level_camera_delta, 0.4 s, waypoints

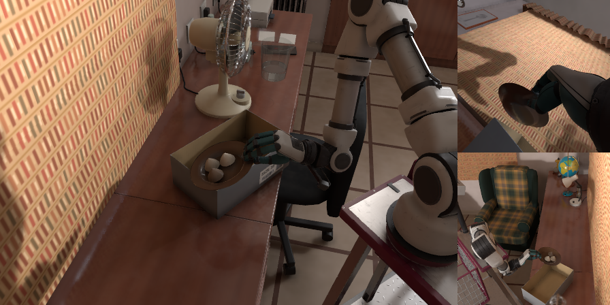R 60 667 717, -95 31 -2, -30 -93 -23, 0, tips 17 39 123, 21 52 125, 5 50 125, -12 49 121. Camera 1585, 1 67 74, 100 -1 0

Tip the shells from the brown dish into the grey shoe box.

R560490570502508498500t499527487i498476487m500490493r500497498
